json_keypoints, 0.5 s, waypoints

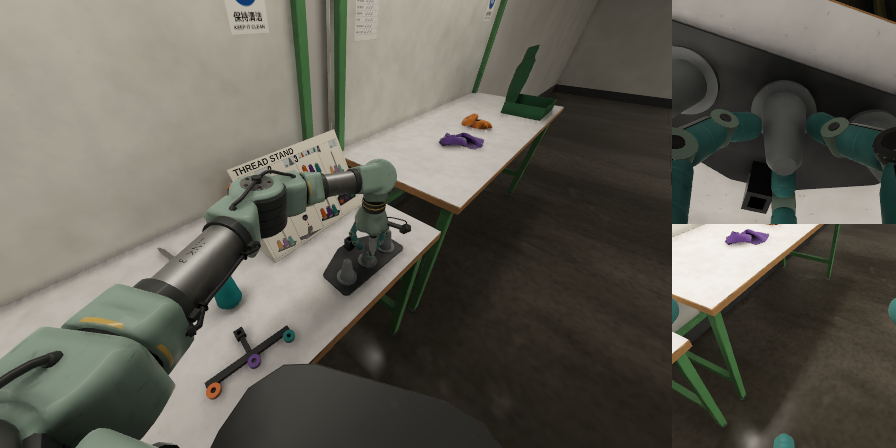R 461 -472 356, 94 -3 -34, -20 -86 -47, 142, tips 0 -82 147, 71 41 147, -71 41 147. L 618 58 63, 0 0 -100, -96 -28 0, 35, tips 0 26 147, 22 -13 146, -22 -13 147. Base. Head 15 40. Camera 107 19 588, 73 20 -65, 26 -97 0
{"right": {"points": [348.3, -468.1, 397.2, 477.4, -402.5, 394.2, 444.5, -541.7, 317.9], "thumb": [0.0, -81.9, 146.7], "index": [70.7, 40.8, 146.7], "middle": [-70.7, 40.8, 146.7]}, "left": {"points": [618.5, 57.8, 182.8, 591.5, 50.4, 62.9, 644.4, 66.0, 62.7], "thumb": [0.0, 25.5, 146.7], "index": [22.3, -12.7, 146.3], "middle": [-22.2, -13.0, 146.8]}, "base": [0.0, 0.0, 0.000], "head": [0.259, 0.704]}

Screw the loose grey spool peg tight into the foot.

{"right": {"points": [348.4, -468.2, 397.1, 477.5, -402.6, 394.0, 444.6, -541.8, 317.8]}, "left": {"points": [618.2, 56.9, 183.1, 602.5, 34.9, 63.0, 633.9, 80.1, 63.3], "thumb": [0.0, 26.3, 146.6], "index": [22.4, -12.7, 146.2], "middle": [-22.5, -13.5, 146.7]}, "base": [-0.2, 0.6, -0.001]}
